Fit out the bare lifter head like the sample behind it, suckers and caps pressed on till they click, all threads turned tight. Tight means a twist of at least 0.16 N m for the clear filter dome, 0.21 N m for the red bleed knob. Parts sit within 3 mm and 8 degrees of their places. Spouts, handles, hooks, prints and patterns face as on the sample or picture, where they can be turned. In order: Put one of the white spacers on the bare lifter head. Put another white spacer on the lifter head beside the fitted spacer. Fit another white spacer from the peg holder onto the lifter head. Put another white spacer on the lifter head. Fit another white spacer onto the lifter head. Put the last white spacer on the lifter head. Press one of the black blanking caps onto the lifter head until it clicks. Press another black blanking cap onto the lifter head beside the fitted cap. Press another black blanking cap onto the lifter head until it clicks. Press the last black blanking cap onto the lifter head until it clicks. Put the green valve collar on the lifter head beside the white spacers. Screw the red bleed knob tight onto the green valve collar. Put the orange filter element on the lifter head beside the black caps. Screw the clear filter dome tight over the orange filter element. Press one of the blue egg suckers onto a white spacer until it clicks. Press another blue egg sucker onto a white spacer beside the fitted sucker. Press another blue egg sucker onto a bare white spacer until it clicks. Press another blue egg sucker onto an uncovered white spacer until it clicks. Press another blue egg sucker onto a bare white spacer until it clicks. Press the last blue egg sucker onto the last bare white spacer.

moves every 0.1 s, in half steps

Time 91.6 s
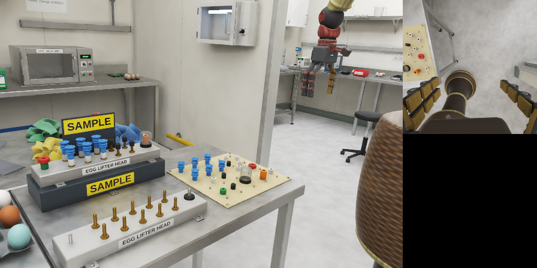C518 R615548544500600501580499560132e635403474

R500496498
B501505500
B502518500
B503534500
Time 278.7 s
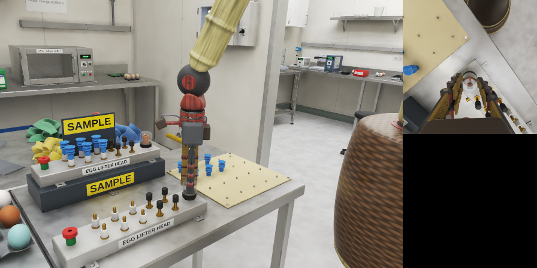C518 R497594445499600500503500400035e550435431

R504502504500526498500
hold
hold
R504500504500500500514
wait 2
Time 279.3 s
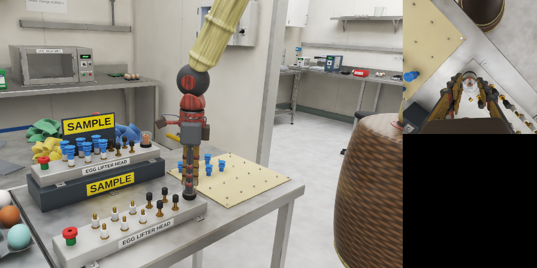C518 R497594445500600500498500400035e549435431

hold
hold
R504498500
R504496496
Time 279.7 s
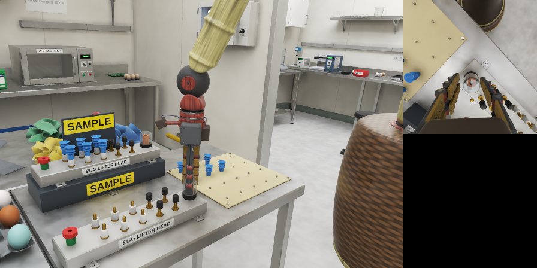C518 R497595446500600500498500400049e549436431

hold
R504496498500494500500
R502496500500456500500
R502496500500412500500
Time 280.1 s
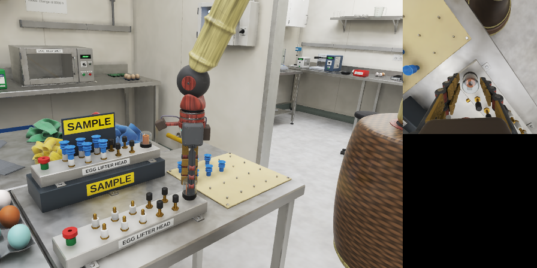C518 R497595445500600500510500401049e549436431

R502496500498390500500
R504496500498388500500
R504496500498388502500
R504496500500386502500
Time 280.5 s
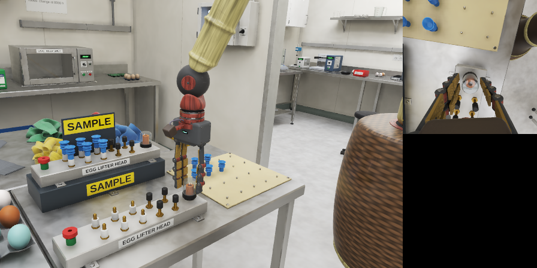C518 R497595445500600500579500439049e549435431

R504496500500386500500
R502496498500386500500
R502496498498388500500
R502496500498388500500
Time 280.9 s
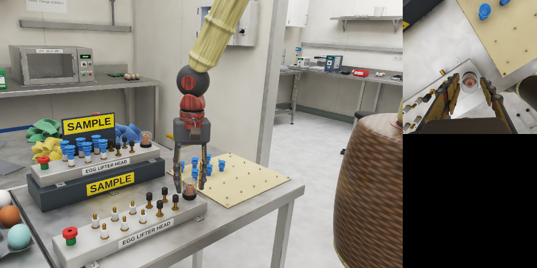C518 R497595445500600500599500517049e549435431

R504496502500386500500
R504496500500386502500
R504496498498388502500
R502496500500388500500
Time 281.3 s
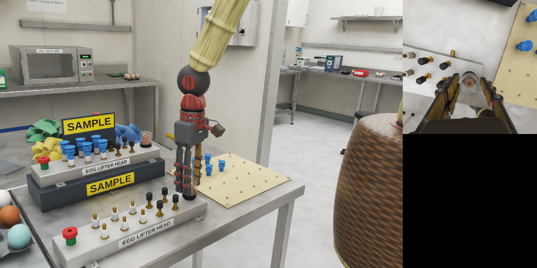C518 R497594445500600500545500589049e550435431

R502496500500386500500
R502496498500386500500
R504496500498388500500
R504496500498388500500
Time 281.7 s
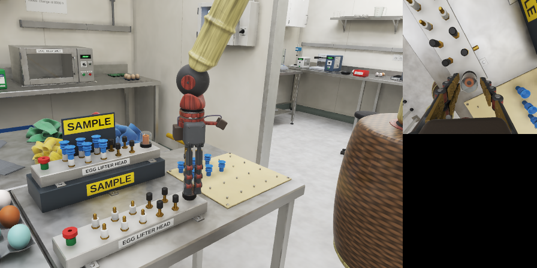C518 R497594445500600500465500594049e550435431

R502496500500386502500
R502496498500386502500
R504496498500388500500
R502496500500388500500
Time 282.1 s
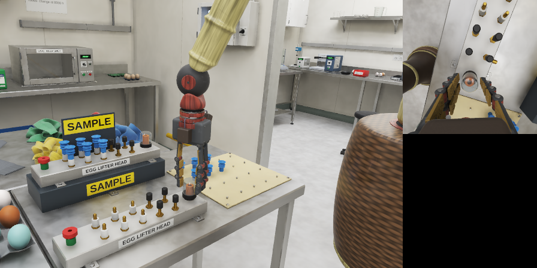C518 R497594445500600500412500547049e550435431

R502496500498386500500
R502496500498386500500
R504496500498388502500
R504496498500388502500
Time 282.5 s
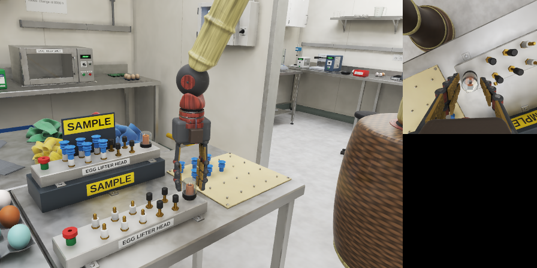C518 R497594445500600500410500457049e550435431

R504496498500386502500
R502496498500394500500
R502496500500434500500
R502496500500474500500
